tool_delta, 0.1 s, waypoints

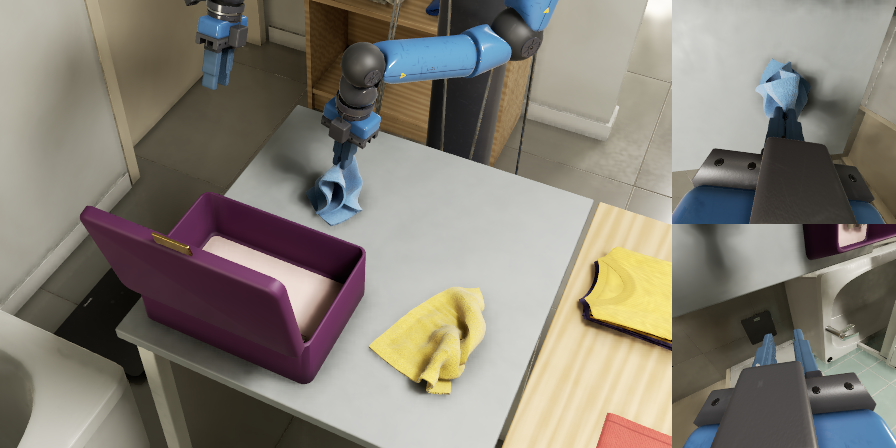R -231 1013 1298, -19 93 -33, -46 -38 -80, 28. L 9 1105 1176, -15 99 2, -80 -13 59, 6. Base. Camera 1225, 0 74 67, 100 0 0

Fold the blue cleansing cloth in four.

R501500499501499500500 L455491523504494504499 B500500500
